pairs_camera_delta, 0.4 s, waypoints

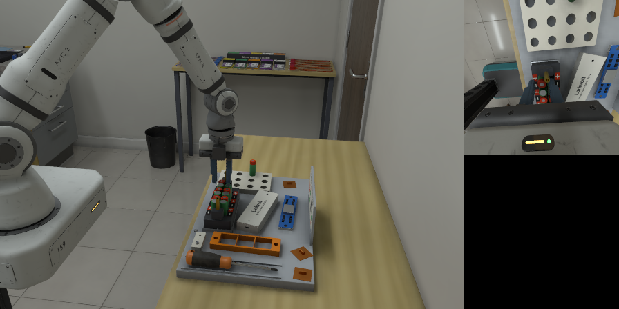R -29 66 1132, -1 91 42, 99 7 -13, 27. Base. Camera 1440, 0 -91 -42

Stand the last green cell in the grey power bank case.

position x=+6 y=-56 z=-17 rotation rx=+0.0 ry=+0.0 rz=-0.1
